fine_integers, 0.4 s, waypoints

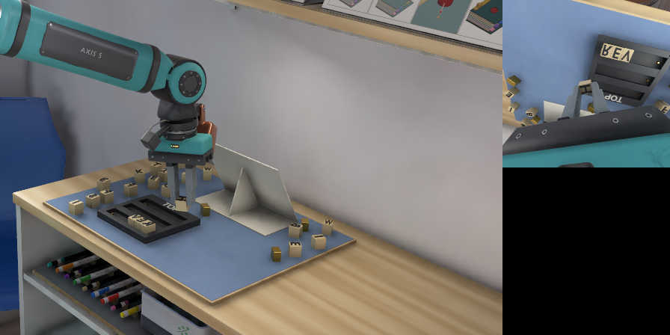R 608 -137 860, 3 -10 -99, -40 91 -10, 21. Camera -392 -1174 1490, 70 61 -36, 68 -73 7
60829,-13652,85964,-6397,30638,-1646,2074

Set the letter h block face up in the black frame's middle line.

59017,-11883,85946,-17589,26700,-1763,0
